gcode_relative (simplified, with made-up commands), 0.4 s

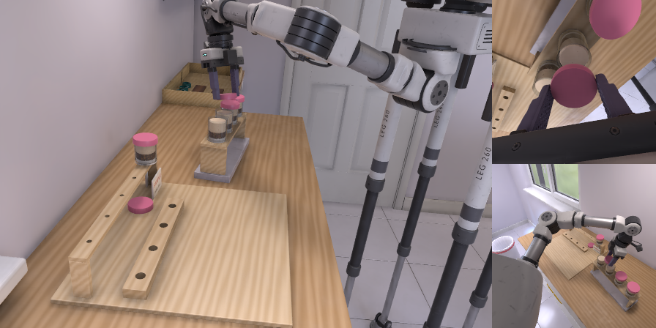R 586 -346 218, -4 24 -97, -99 -16 0, 57. Base. Camera 1143 601 515, -51 -75 -42, -84 53 7

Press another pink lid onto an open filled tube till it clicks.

G91 G1 X-4.2 Y-9.0 Z-14.7 A0.0 B0.0 C0.0 S45.0
